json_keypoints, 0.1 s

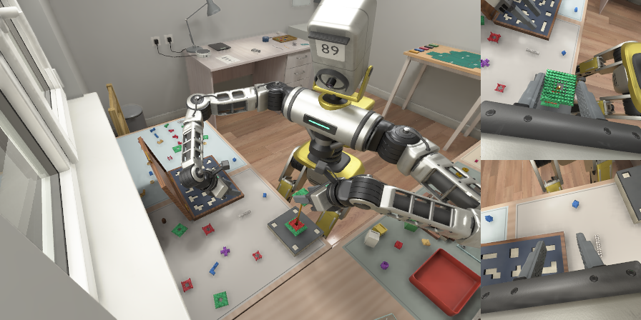R 348 -168 86, -69 14 -71, 19 98 0, 50. L 286 84 203, -14 -69 -71, -98 19 0, 52. Base. Camera 763 273 759, -54 -52 -66, -69 72 0
{"right": {"points": [430.6, -184.8, 171.1, 340.7, -202.5, 86.1, 354.4, -133.8, 86.3]}, "left": {"points": [303.0, 167.1, 287.3, 251.2, 90.6, 202.8, 321.4, 76.9, 202.5]}, "base": [0.0, 0.0, 0.000]}

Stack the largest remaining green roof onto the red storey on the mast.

{"left": {"points": [302.9, 167.0, 257.4, 255.0, 89.9, 172.8, 317.6, 77.6, 172.5]}}
